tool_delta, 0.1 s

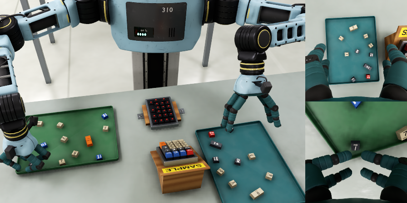R -357 757 503, -3 99 -12, 98 0 -20, 14, tips 19 -14 108, 19 16 108, -19 15 108, -19 -15 108. L 263 612 550, 6 87 -49, -99 -1 -13, 112, tips 19 66 131, 19 -66 131, -19 -66 131, -19 66 131. Base. Camera 781, 0 70 72, 100 0 0

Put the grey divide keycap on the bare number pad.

R499500500500500500497t500499501i500499501m500500501r500500501 L500500500 B500500500
